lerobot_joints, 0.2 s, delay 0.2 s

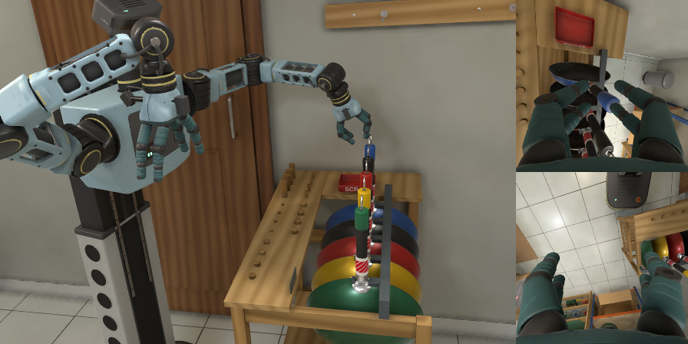R joints 154 60 -118 107 127 -108 -44, 368 -273 493, 0 0 -100, 0 100 0, 112, tips 19 -66 131, 19 66 131, -19 66 131, -19 -66 131. L joints 81 87 -81 103 -114 81 39, 473 523 266, 27 33 -90, 88 30 37, 32, tips 19 24 131, 19 -24 131, -19 -24 131, -19 20 130. Torso joints 737. Base. Camera 947 -973 847, -45 80 -40, 88 46 -8
{"right_j1.pos": 153.8, "right_j2.pos": 59.5, "right_j3.pos": -118.4, "right_j4.pos": 107.2, "right_j5.pos": 127.2, "right_j6.pos": -108.3, "right_j7.pos": -44.2, "right_grip.pos": 100, "right_thumb_x.pos": 18.6, "right_thumb_y.pos": -65.9, "right_thumb_z.pos": 131.1, "right_index_x.pos": 18.6, "right_index_y.pos": 65.7, "right_index_z.pos": 131.2, "right_middle_x.pos": -18.6, "right_middle_y.pos": 65.7, "right_middle_z.pos": 131.2, "right_ring_x.pos": -18.6, "right_ring_y.pos": -65.7, "right_ring_z.pos": 131.2, "left_j1.pos": 81.3, "left_j2.pos": 87.2, "left_j3.pos": -80.9, "left_j4.pos": 103.3, "left_j5.pos": -113.6, "left_j6.pos": 80.6, "left_j7.pos": 39.3, "left_grip.pos": 29, "left_thumb_x.pos": 18.7, "left_thumb_y.pos": 24.1, "left_thumb_z.pos": 130.8, "left_index_x.pos": 18.6, "left_index_y.pos": -24.4, "left_index_z.pos": 130.9, "left_middle_x.pos": -18.6, "left_middle_y.pos": -24.3, "left_middle_z.pos": 130.5, "left_ring_x.pos": -18.6, "left_ring_y.pos": 19.9, "left_ring_z.pos": 129.7, "t1.pos": 736.5, "forward.pos": 0.0, "left.pos": 0.0, "turn_left.pos": 0.0}

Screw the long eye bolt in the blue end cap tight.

{"right_j1.pos": 153.6, "right_j2.pos": 59.5, "right_j3.pos": -118.5, "right_j4.pos": 107.0, "right_j5.pos": 127.0, "right_j6.pos": -108.2, "right_j7.pos": -44.4, "right_grip.pos": 100, "right_thumb_x.pos": 18.6, "right_thumb_y.pos": -65.8, "right_thumb_z.pos": 131.2, "right_index_x.pos": 18.6, "right_index_y.pos": 65.7, "right_index_z.pos": 131.2, "right_middle_x.pos": -18.6, "right_middle_y.pos": 65.7, "right_middle_z.pos": 131.2, "right_ring_x.pos": -18.6, "right_ring_y.pos": -65.7, "right_ring_z.pos": 131.2, "left_j1.pos": 81.1, "left_j2.pos": 82.5, "left_j3.pos": -80.3, "left_j4.pos": 100.0, "left_j5.pos": -114.5, "left_j6.pos": 81.8, "left_j7.pos": 40.5, "left_grip.pos": 29, "left_thumb_x.pos": 18.7, "left_thumb_y.pos": 24.0, "left_thumb_z.pos": 130.9, "left_index_x.pos": 18.6, "left_index_y.pos": -25.0, "left_index_z.pos": 131.2, "left_middle_x.pos": -18.6, "left_middle_y.pos": -25.3, "left_middle_z.pos": 130.9, "left_ring_x.pos": -18.6, "left_ring_y.pos": 24.0, "left_ring_z.pos": 131.4, "t1.pos": 736.5, "forward.pos": -0.1, "left.pos": 0.3, "turn_left.pos": 0.1}
